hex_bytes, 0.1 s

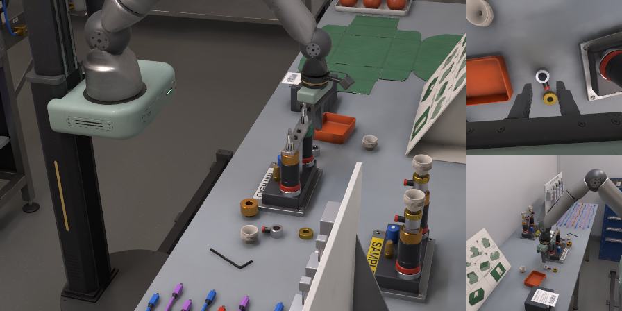R 167 920 1712, 0 100 0, -49 0 -87, 36. Base. Camera 999, -2 50 87, 100 4 0

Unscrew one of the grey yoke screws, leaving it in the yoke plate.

81D8336FA7FF804A8FB84800800800
